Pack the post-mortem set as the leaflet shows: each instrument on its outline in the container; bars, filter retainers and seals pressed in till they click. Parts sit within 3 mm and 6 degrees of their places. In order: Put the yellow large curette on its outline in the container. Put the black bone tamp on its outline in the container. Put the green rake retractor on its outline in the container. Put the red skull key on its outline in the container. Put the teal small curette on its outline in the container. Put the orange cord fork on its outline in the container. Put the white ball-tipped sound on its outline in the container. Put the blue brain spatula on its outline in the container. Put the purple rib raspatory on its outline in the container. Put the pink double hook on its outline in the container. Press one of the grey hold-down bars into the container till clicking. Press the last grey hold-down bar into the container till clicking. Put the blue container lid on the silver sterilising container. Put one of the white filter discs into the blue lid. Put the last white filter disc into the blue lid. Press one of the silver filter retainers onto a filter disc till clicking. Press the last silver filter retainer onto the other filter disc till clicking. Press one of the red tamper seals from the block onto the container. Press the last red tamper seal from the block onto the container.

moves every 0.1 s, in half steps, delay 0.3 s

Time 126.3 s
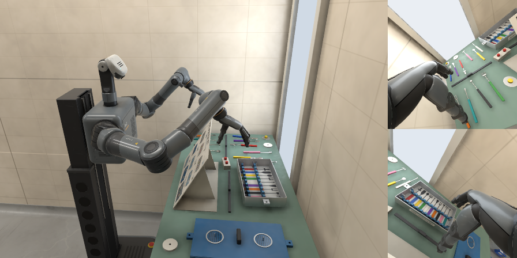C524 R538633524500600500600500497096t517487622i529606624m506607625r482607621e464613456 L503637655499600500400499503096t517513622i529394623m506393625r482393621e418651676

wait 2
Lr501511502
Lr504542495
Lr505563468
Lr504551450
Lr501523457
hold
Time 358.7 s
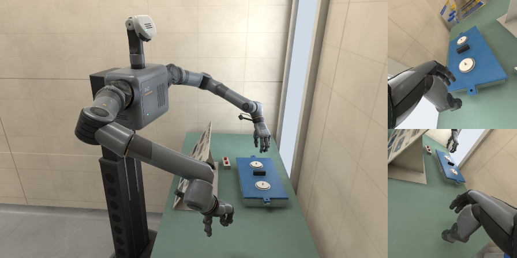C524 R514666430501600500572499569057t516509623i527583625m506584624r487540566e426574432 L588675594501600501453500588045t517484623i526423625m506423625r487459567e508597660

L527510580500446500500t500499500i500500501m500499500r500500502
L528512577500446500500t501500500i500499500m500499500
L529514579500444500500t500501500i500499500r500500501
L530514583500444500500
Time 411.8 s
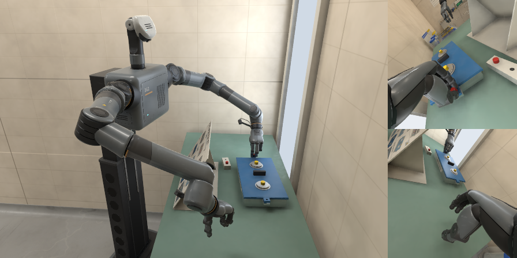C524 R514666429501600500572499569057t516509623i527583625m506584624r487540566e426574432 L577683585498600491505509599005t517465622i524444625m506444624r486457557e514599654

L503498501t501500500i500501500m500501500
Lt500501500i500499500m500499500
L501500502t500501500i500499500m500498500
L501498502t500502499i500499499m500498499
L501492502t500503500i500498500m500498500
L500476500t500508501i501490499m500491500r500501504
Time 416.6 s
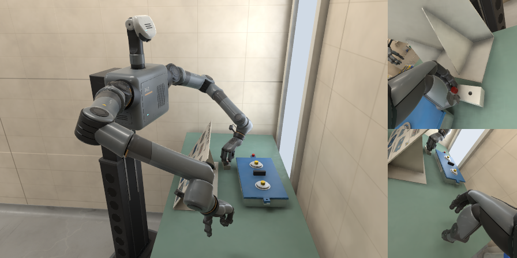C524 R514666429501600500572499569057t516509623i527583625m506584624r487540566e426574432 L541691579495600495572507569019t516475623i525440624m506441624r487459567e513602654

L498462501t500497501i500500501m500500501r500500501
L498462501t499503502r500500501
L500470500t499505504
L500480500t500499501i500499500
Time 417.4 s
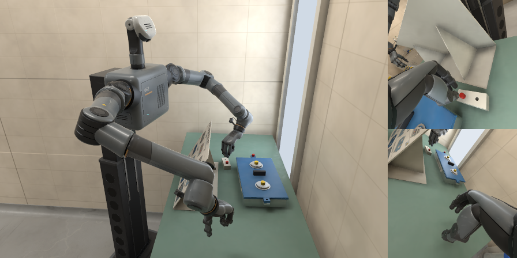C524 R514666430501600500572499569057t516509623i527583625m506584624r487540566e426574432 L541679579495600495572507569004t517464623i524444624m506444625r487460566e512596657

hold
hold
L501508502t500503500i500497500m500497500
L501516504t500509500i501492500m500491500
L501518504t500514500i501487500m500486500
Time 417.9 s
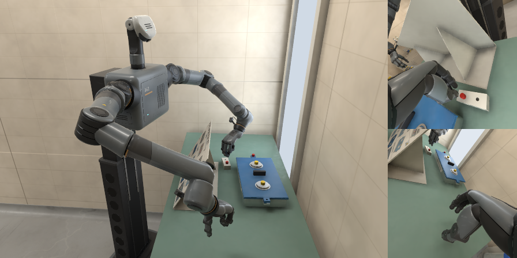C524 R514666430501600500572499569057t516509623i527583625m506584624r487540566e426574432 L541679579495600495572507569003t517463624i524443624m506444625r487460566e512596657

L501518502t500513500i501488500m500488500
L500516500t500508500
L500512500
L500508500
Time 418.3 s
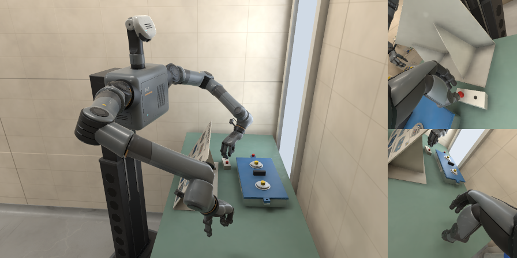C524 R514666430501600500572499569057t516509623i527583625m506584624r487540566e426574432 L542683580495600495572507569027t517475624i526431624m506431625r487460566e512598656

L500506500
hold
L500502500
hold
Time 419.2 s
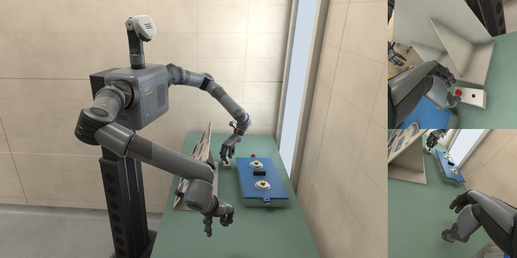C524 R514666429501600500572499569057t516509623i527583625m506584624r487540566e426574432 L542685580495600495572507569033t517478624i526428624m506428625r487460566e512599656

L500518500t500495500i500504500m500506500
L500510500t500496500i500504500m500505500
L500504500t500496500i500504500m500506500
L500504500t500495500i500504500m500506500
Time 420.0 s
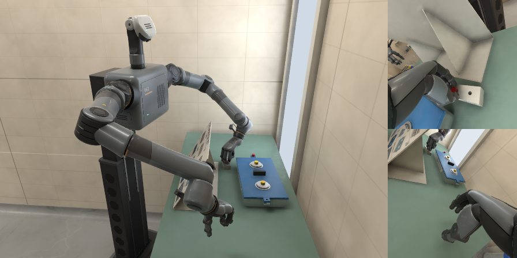C524 R514666429501600500572499569057t516509623i527583625m506584624r487540566e426574432 L541690580495600495572507569010t517467624i525439624m506441625r487460566e512602654

L500504500t502486496i500506498m500509497r500500499
Lt504471488i499512495m500516493r500500497
Lt506462480i499518492m500520490
Lt505465481i499517492m500518490r500500497
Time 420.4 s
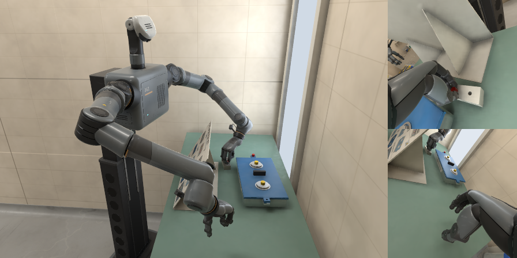C524 R514666430501600500572499569057t516509623i527583625m506584624r487540566e426574432 L541690580495600495572507569008t517465623i525441625m506441624r487459566e512602654

Lt505468484i499517493m500518491r500500497
Lt504471486i499516493m500517491
L498496501t504473488i499515494m500516492r500500497
L498488501t503475489i499514494m500515492
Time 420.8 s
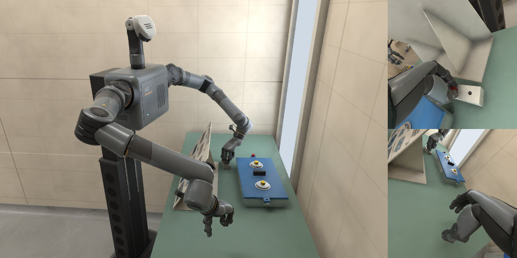C524 R514666430501600500572499569057t516509623i527583625m506584624r487540566e426574432 L541690580495600494572507569004t517462623i525441624m506442625r487459562e512602654

L500476500t503477490i499513495m500514493r500499497
L500466500t503478491i499512495m500513493e504474507
L500462500t503479492i499511496m500512494r500499498
L500462500t503480492r500499498
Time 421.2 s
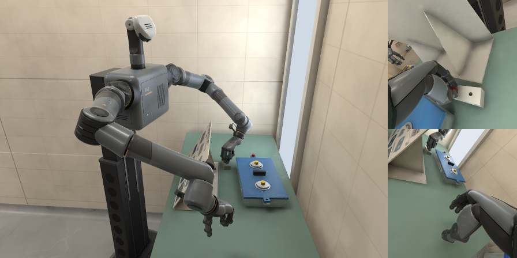C524 R514666430501600500572499569057t516509623i527583625m506584624r487540566e426574432 L541688580495600495572507569005t517463623i525441624m506442625r487459559e512601655

L500470500
L500480500
L500490500t502478491i499512495m500513494r500499500
hold
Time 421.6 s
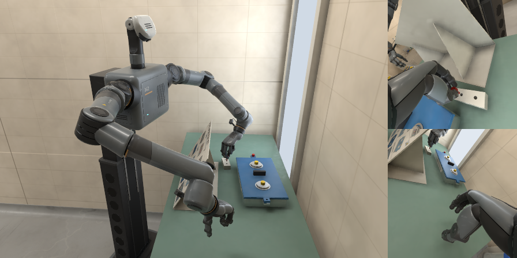C524 R514666429501600500572499569057t516509623i527583625m506584624r487540566e426574432 L541680580495600495572507569005t517463623i525440624m506442625r486458556e512596657

Lt502477490i499513495
L500500500
hold
hold
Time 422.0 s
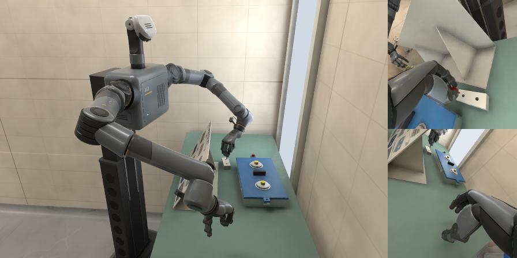C524 R514666430501600500572499569057t516509623i527583625m506584624r487540566e426574432 L541679580495600495572507569005t517463623i525441624m506442625r486457556e512595657

L504480488
L510462473500496500500
L519456445500490500500
L529460418500482500500
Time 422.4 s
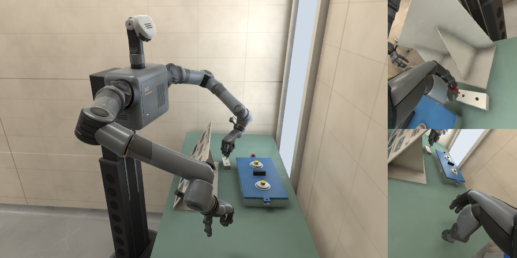C524 R514666430501600500572499569057t516509623i527583625m506584624r487540566e426574432 L542677579495600494572507569005t517463623i525441624m506442625r486457556e512595657

L538470400500476500500
L540480393499472498500
L540490389499468498500
L538496390499466498500e533520436
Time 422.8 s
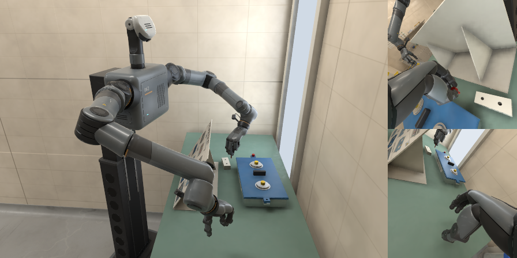C524 R514666430501600500572499569057t516509623i527583625m506584624r487540566e426574432 L549669560496600494561507579005t517463623i525441624m506442625r486457556e518597650

L538500388499466498500e533516430
L540500387499466498500
L540500389499466498500
L540500389499466498500
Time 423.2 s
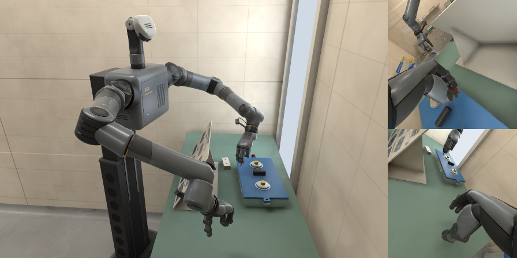C524 R514666430501600500572499569057t516509623i527583625m506584624r487540566e426574432 L557668536498600494539506592005t517463623i525441624m506442625r486457556e525602636

L540504389499468496500
L538508390499470496500
L535514399499476498500
L534518412499482498500
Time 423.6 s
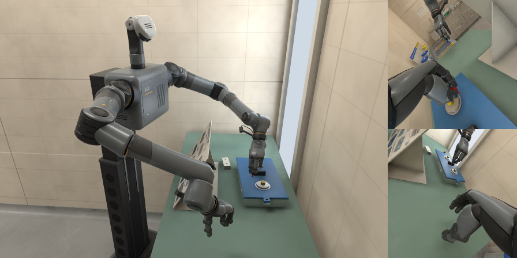C524 R514666429501600500572499569057t516509623i527583625m506584624r487540566e426574432 L565668514500600494519506598005t517463623i525441624m506442625r486457556e530605617

L524524435499488496500
L517526456
L510522480
L506514492
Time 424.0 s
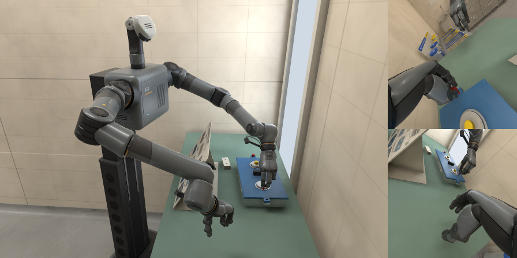C524 R514666429501600500572499569057t516509623i527583625m506584624r487540566e426574432 L572672494502600494504506600005t517463623i525441624m506442625r486457556e530607597

L502508499
L500506500500500500500
hold
hold
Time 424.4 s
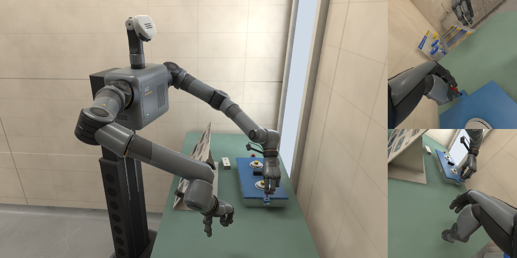C524 R514666430501600500572499569057t516509623i527583625m506584624r487540566e426574432 L573675492502600493504506600005t517463623i525441624m506442625r486457556e528608591

Lt503478491m500514493
L501500502
hold
hold
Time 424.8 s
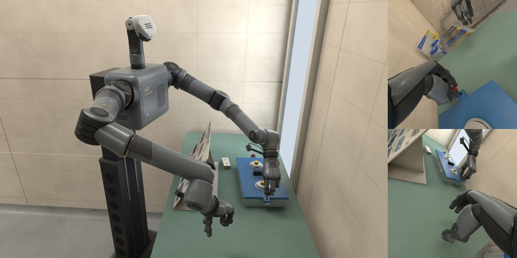C524 R514666429501600500572499569057t516509623i527583625m506584624r487540566e426574432 L573675492502600494504506600005t517463623i525441624m506443625r486457556e528608591

L500506500497500499500
L500512500497500497500
L501514502
L501514502
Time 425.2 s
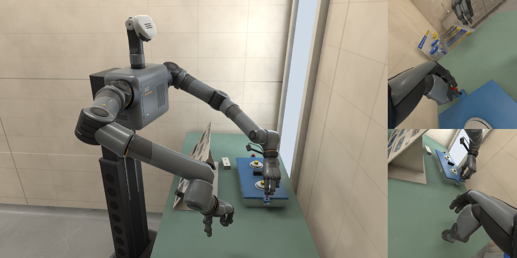C524 R514666429501600500572499569057t516509623i527583625m506584624r487540566e426574432 L573676492503600493504507600005t517463623i525441624m506443625r486457556e528608591

L500516500
L499516498
L500514500
L500514500
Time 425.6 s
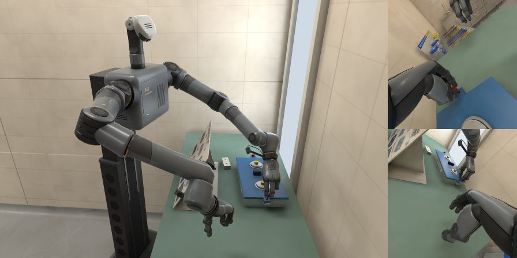C524 R514666430501600500572499569057t516509623i527583625m506584624r487540566e426574432 L574679492503600492504508600005t517463623i525441624m506443625r486457556e527610591

L500514500
L500512500
L501508502
hold
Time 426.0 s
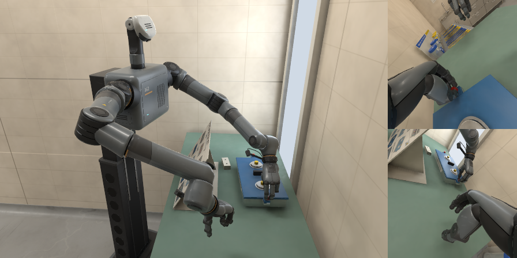C524 R514666429501600500572499569057t516509623i527583625m506584624r487540566e426574432 L573682492503600492505508600005t517463623i525441624m506443625r486457556e526611589

hold
L501512502
L501514504
L501520504
L501526502
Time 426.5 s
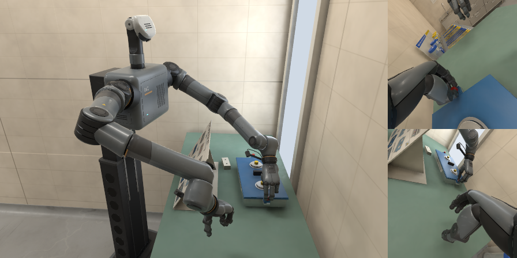C524 R514666430501600500572499569057t516509623i527583625m506584624r487540566e426574432 L573682492504600492505508600005t517463623i525441624m506443624r486457556e526611589

L503530503t503476490i499512496m500512494
hold
L503530501
L503528501
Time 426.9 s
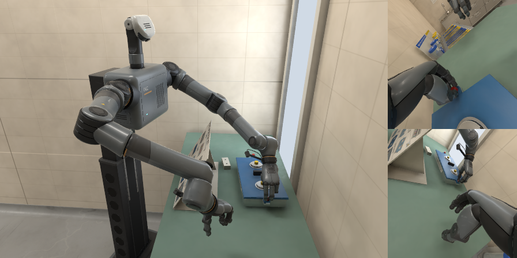C524 R513665430501600500572499569057t516509623i527583625m506584624r487540566e426574432 L573683492504600492505508600004t517462623i525440624m506443625r486457556e525611588

L503520503e502500506
L503510503e505496509
L503502501
L503496501
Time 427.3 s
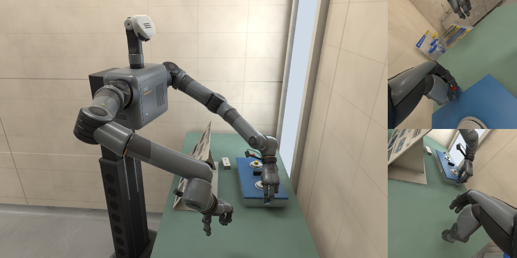C524 R514666430501600500572499569057t516509623i527583625m506584624r487540566e426574432 L573683492504600492505508600004t517462623i525440624m506443625r486457556e526611588

hold
L503494501
Lt502478491i499512496m500512494
hold
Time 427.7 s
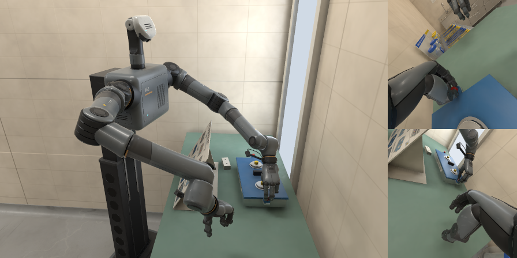C524 R514666429501600500572499569057t516509623i527583625m506584624r487540566e426574432 L573682492503600492505507600005t517462623i525440625m506442625r486457556e527610589

hold
L503498501t501489496i500506498m500506497
L503500501t500499500i500500499m500501500
Lt500501500i500499500m500499500
Lt500501500i500499500m500499500
L501498502t500502499i500498500m500498499
L501492502t500502500i500498500m500498500
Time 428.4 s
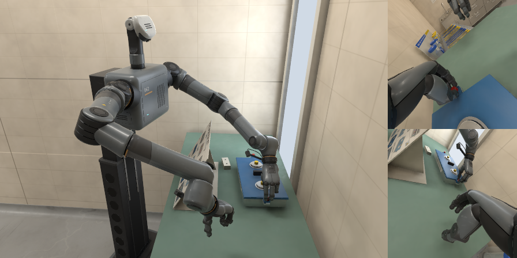C524 R514666429501600500572499569057t516509623i527583625m506584624r487540566e426574432 L573682492503600492505508600008t518464623i525438625m506441625r486457556e526610589

L500478500t499509500i501492499m500490499r500502504
L498464501i501492500m500491500r500503506
L498458501i500496500m500494500r500502507
L498460501t500503500i500501500m500499500r500501506
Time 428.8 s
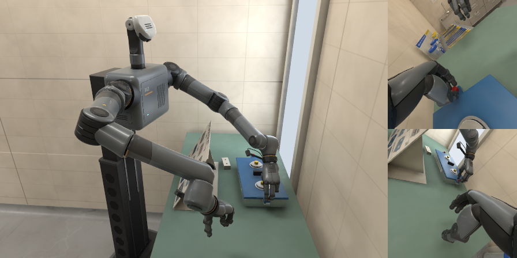C524 R514666429501600500572499569057t516509623i527583625m506584624r487540566e426574432 L574680492504600492504508600015t517468623i525434625m506437625r486457557e527609590

L500470500
L500480500
Lr500500501
hold
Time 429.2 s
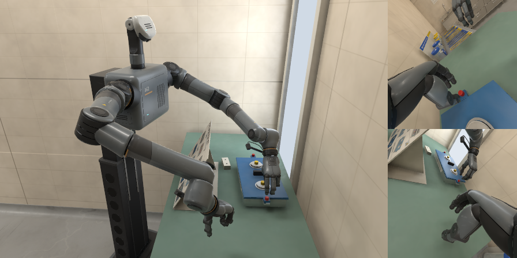C524 R514666430501600500572499569057t516509623i527583625m506584624r487540566e426574432 L574672492504600492504508600026t517474623i526431624m506431625r487460565e529607594

hold
L498476501t500507500i501494500m500494500
L497450503t500513500i501489500m500489500
L492424507t500515500i501486500m500486500
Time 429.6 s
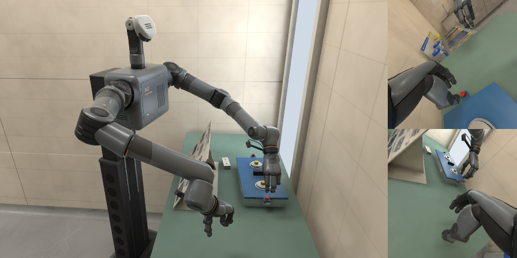C524 R514666430501600500572499569057t516509623i527583625m506584624r487540566e426574432 L574671492504600492504508600026t517474623i525431624m506431625r487460566e529606594

L484408516e519462542
L475406525e518460553
L467420532e512470555
L465444533e505482551
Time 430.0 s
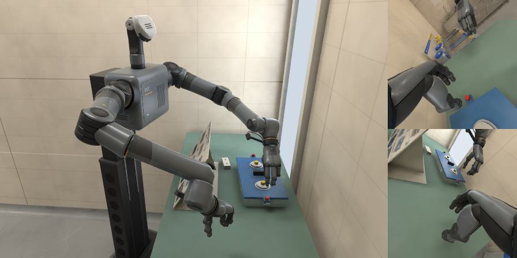C524 R514666429501600500572499569057t516509623i527583625m506584624r487540566e426574432 L572656494504600492504508600054t517488623i527418624m506418625r487460566e533601600

L470466529e500490542
L478486522e500494530
L486496513
L494498506
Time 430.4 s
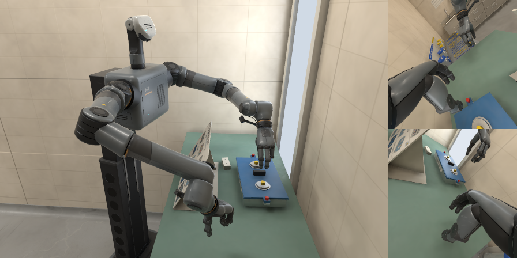C524 R514666430501600500572499569057t516509623i527583625m506584624r487540566e426574432 L565643500504600492504508600057t517490623i527416624m506416625r487460566e534596611

L499498503
L498500501
hold
hold
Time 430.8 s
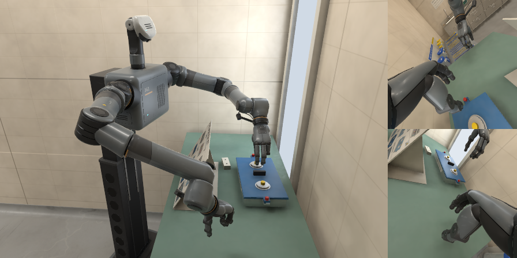C524 R514666429501600500572499569057t516509623i527583625m506584624r487540566e426574432 L563642502504600492504508600058t517490623i527416624m506416625r487460566e534596614

hold
hold
hold
hold
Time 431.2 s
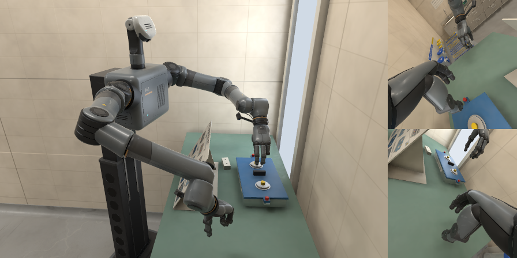C524 R514666429501600500572499569057t516509623i527583625m506584624r487540566e426574432 L563642502504600492504508600058t517490623i527416624m506416625r487460566e534596614

hold
hold
hold
hold
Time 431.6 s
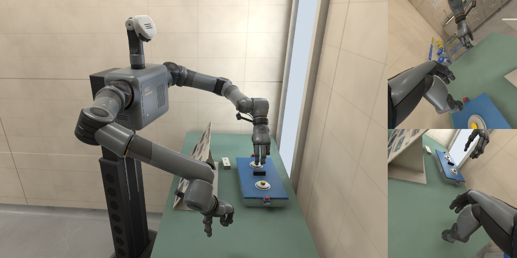C524 R514666429501600500572499569057t516509623i527583625m506584624r487540566e426574432 L563642502504600492504508600058t517490623i527416624m506416625r487460566e534596614

done
